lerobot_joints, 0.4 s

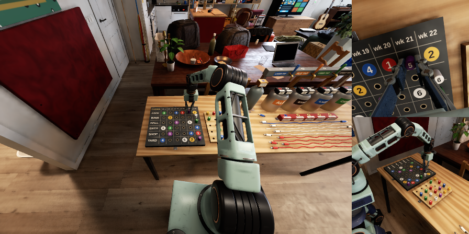R joints 0 64 21 65 -23 55 15, 650 119 852, 0 0 -100, 15 -99 0, 21. Torso joints 404. Base. Camera -3 144 1536, 64 8 -77, 12 -99 0
{"j1.pos": -0.1, "j2.pos": 63.8, "j3.pos": 20.7, "j4.pos": 65.4, "j5.pos": -23.1, "j6.pos": 54.9, "j7.pos": 14.9, "grip.pos": 15, "t1.pos": 403.7, "forward.pos": 0.0, "left.pos": 0.0, "turn_left.pos": 0.0}

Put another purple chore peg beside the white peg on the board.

{"j1.pos": -0.2, "j2.pos": 64.1, "j3.pos": 20.6, "j4.pos": 65.2, "j5.pos": -23.1, "j6.pos": 54.7, "j7.pos": 14.8, "grip.pos": 26, "t1.pos": 403.6, "forward.pos": -0.1, "left.pos": 0.0, "turn_left.pos": 0.0}
